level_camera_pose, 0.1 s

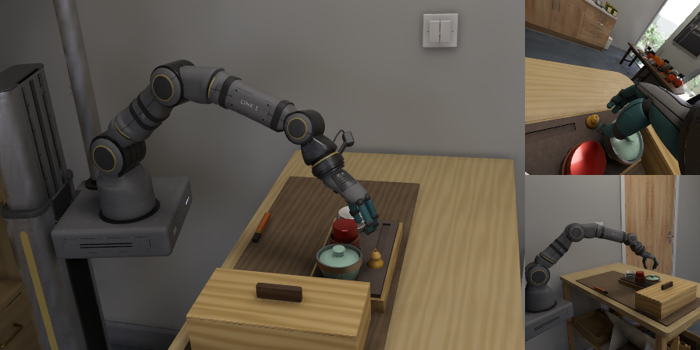R 141 637 1115, 23 97 8, 42 -3 -91, 31, tips 13 18 104, 18 61 105, 4 61 105. Base. Camera 767, -4 42 91, 100 8 0
R535659529523597508542497409031t500500500i500500500m500500500 B500500500

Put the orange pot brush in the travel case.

R526657538516598509560498420031t500499500
